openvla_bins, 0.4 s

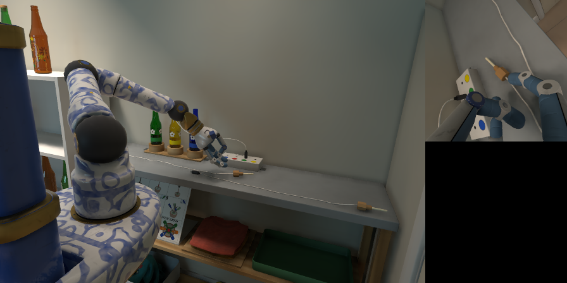R 54 65 1036, 70 69 17, -71 66 24, 41, tips 0 28 102, 25 15 146, -25 14 146. Base. Camera 424, 2 -96 -28

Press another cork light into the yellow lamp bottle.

135 135 129 128 128 128 74 128 128 128 128 128 128 128 128 128 128 128 128
